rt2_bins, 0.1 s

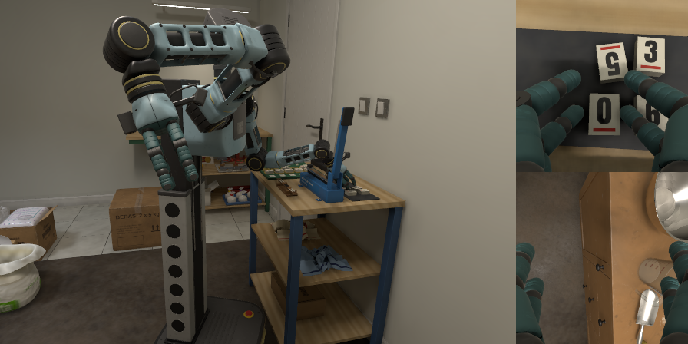R 165 -655 320, 40 -13 -91, 38 -88 30, 112, tips 19 -66 131, 19 66 131, -19 66 131, -19 -66 131. L 548 322 37, 58 30 -76, 46 -89 0, 36, tips 19 27 131, 19 -26 131, -19 -25 131, -19 25 131. Base. Camera 369 -1118 468, -16 95 -27, 99 17 2

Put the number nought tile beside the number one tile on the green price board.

0 128 128 128 128 128 128 0 128 128 128 128 128 128 128 128 128 128 128 128 129 128 128 128 128 128 172 128 128 128 128 128 128 128 128 128 128 129 128 128 128 128
